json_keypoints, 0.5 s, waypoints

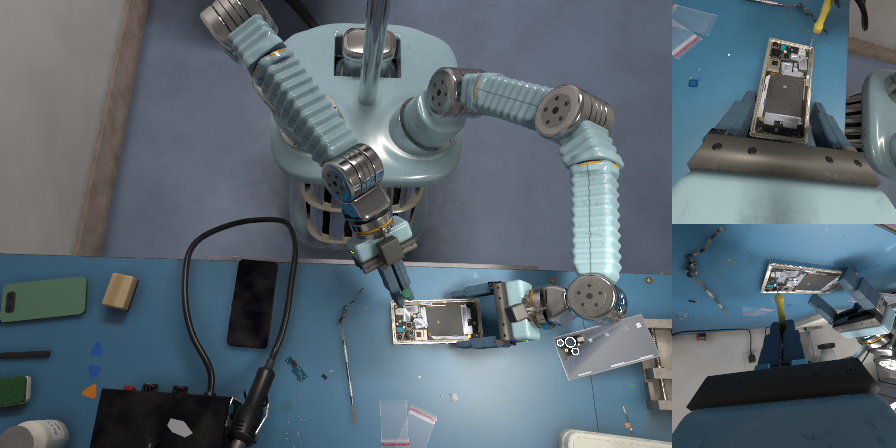R 575 37 97, 70 40 -59, -50 87 1, 8. L 601 157 23, 4 -74 -67, -100 -6 0, 77. Camera 754 -78 930, -34 0 -94, -3 100 1
{"right": {"points": [491.4, -10.9, 168.5, 582.0, 25.4, 97.3, 568.2, 49.5, 97.5]}, "left": {"points": [595.8, 246.0, 103.0, 552.5, 153.8, 23.0, 649.7, 159.5, 23.0]}}

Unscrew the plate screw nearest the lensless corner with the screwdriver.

{"right": {"points": [513.4, -35.6, 165.4, 585.1, 29.6, 93.8, 570.1, 43.1, 93.9]}, "left": {"points": [595.7, 245.9, 103.6, 557.3, 154.3, 23.3, 644.6, 159.3, 23.4]}}
